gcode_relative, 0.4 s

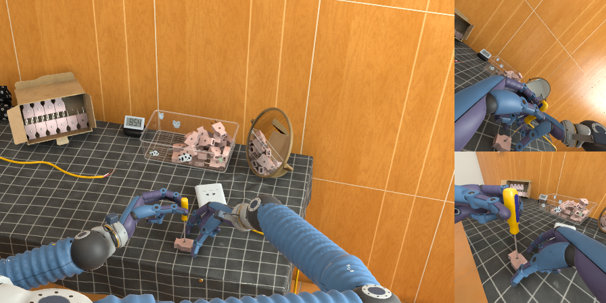R 676 -294 627, -31 56 -77, 88 47 -1, 37, tips 15 4 144, 15 78 142, 6 35 80, -9 31 70. L 664 -268 744, 34 -94 -1, -94 -34 -4, 13, tips 17 -27 145, 24 -55 142, 7 -55 142, -9 -29 61. Camera -521 -616 1936, 76 15 -64, 22 -97 3

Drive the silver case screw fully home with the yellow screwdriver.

T1 G91 G1 X-0.1 Y-0.3 Z0.0 A0.0 B0.0 C0.0 S36.9
T2 G91 G1 X1.9 Y0.2 Z-0.3 A-0.1 B0.0 C-12.6 S0.1
